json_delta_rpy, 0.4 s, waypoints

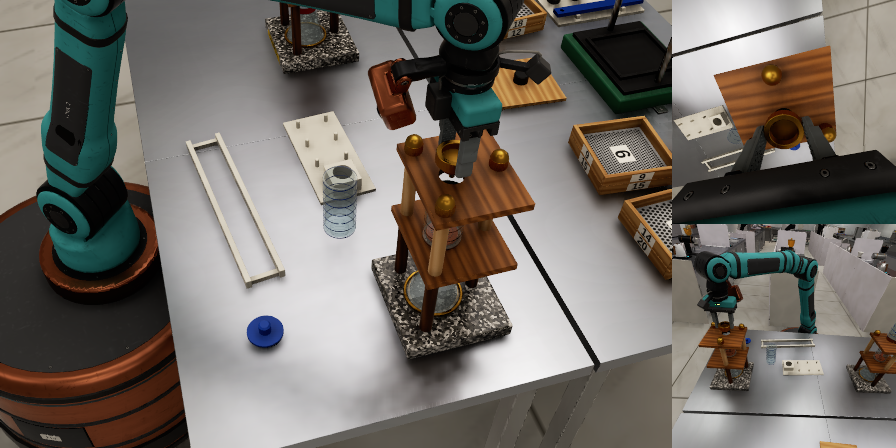R 412 -660 337, 0 0 -100, -35 -94 0, 49. Base. Camera -143 -1150 1008, 39 54 -75, 81 -59 0

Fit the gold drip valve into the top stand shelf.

{"arm": {"position": {"x": 0.5, "y": 0.4, "z": -7.0}, "grip": 0.34}, "base": {"forward": 0.0, "left": -0.1, "turn_left": 0.0}}
